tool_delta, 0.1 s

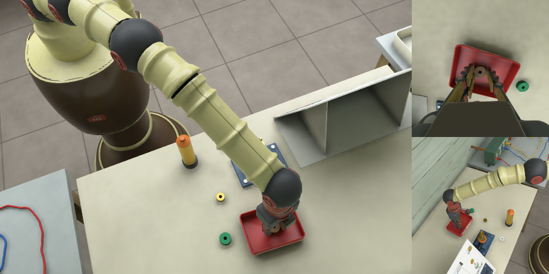R 76 967 263, 0 100 -1, -81 0 -58, 31. Camera 995, -10 87 49, 99 11 0

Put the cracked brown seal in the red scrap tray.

R499500502500500500513
